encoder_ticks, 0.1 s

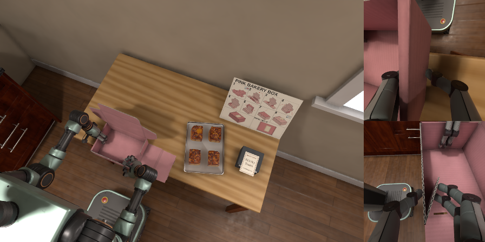R joints -12 0 104 42 -88 0, 362 -83 862, 6 67 -74, 100 -2 6, 23, tips 0 -11 146, 12 34 146, -12 25 147. L joints 10 -7 83 10 -98 -87, 448 122 825, -10 -29 -95, -2 96 -29, 3, tips 0 9 142, 12 -11 145, -12 -11 145. Torso joints 823. Base. Camera 213 -458 2208, 35 14 -93, 38 -93 1
1911,2050,3235,2528,1042,2053,23,0,-11,146,12,34,146,-12,25,147,2160,1969,2987,2164,938,1054,3,0,9,142,12,-11,145,-12,-11,145,823,0,0,2048

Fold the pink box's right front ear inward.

1910,2049,3237,2527,1042,2053,0,0,1,139,12,22,144,-12,9,143,2159,1970,2974,2162,947,1052,0,0,-12,131,12,8,136,-12,7,137,823,0,0,2048
